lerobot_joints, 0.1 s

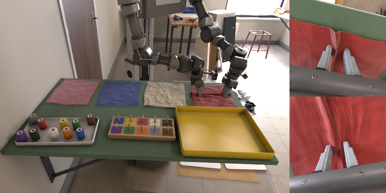R joints 11 -2 -36 81 -26 -75 19, 430 12 15, 19 18 -97, 69 -73 0, 27. L joints 34 -3 -9 44 -51 -78 -77, 538 118 14, -10 -10 -99, 69 -72 0, 27. Torso joints 945. Base. Camera 933 -938 664, -60 57 -55, 68 73 1
{"right_j1.pos": 10.8, "right_j2.pos": -1.9, "right_j3.pos": -36.3, "right_j4.pos": 81.3, "right_j5.pos": -25.8, "right_j6.pos": -74.5, "right_j7.pos": 19.2, "right_grip.pos": 24, "left_j1.pos": 33.6, "left_j2.pos": -2.9, "left_j3.pos": -9.0, "left_j4.pos": 44.2, "left_j5.pos": -51.2, "left_j6.pos": -78.5, "left_j7.pos": -77.3, "left_grip.pos": 24, "t1.pos": 945.0, "forward.pos": 0.0, "left.pos": 0.0, "turn_left.pos": 0.0}

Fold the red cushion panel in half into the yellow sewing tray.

{"right_j1.pos": 11.0, "right_j2.pos": -1.8, "right_j3.pos": -36.6, "right_j4.pos": 80.7, "right_j5.pos": -25.6, "right_j6.pos": -74.2, "right_j7.pos": 19.1, "right_grip.pos": 24, "left_j1.pos": 33.8, "left_j2.pos": -2.8, "left_j3.pos": -9.4, "left_j4.pos": 43.2, "left_j5.pos": -50.6, "left_j6.pos": -77.9, "left_j7.pos": -77.7, "left_grip.pos": 24, "t1.pos": 944.5, "forward.pos": 0.0, "left.pos": 0.0, "turn_left.pos": 0.0}
